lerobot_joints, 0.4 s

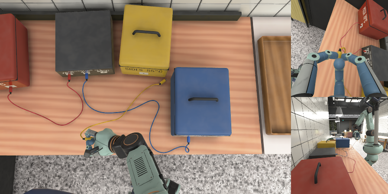R joints -40 2 137 76 39 -40, 182 373 236, -18 71 -68, 97 25 1, 13, tips 0 -12 139, 3 10 144, 18 -11 96. Torso joints 280. Base. Camera 249 185 1192, 17 6 -98, 41 -91 2
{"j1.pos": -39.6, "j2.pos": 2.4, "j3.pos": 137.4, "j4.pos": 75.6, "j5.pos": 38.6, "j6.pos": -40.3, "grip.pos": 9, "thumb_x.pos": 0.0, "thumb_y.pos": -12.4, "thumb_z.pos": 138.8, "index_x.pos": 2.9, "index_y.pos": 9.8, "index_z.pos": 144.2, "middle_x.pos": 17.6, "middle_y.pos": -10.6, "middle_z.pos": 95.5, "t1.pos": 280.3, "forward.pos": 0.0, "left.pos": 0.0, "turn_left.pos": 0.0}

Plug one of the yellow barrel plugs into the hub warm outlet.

{"j1.pos": -41.8, "j2.pos": 2.7, "j3.pos": 137.3, "j4.pos": 76.8, "j5.pos": 37.4, "j6.pos": -40.1, "grip.pos": 0, "thumb_x.pos": 0.0, "thumb_y.pos": -2.5, "thumb_z.pos": 132.4, "index_x.pos": -1.3, "index_y.pos": -5.5, "index_z.pos": 138.2, "middle_x.pos": 17.7, "middle_y.pos": -10.7, "middle_z.pos": 95.5, "t1.pos": 280.3, "forward.pos": -0.1, "left.pos": 0.1, "turn_left.pos": 0.0}
